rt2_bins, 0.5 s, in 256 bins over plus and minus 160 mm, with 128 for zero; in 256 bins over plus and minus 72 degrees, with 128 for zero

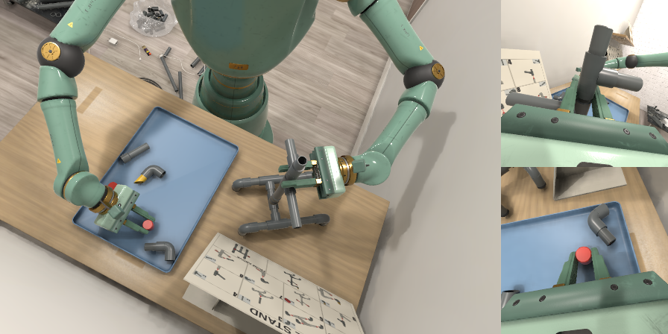R 633 -222 32, 25 66 -71, 93 -35 0, 25. L 557 108 268, 17 -99 0, -99 -17 1, 25. Base. Camera 802 -47 921, -37 11 -92, -3 99 12

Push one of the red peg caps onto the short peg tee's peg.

0 116 146 193 125 113 136 255 145 99 166 137 134 130 254 128 128 128
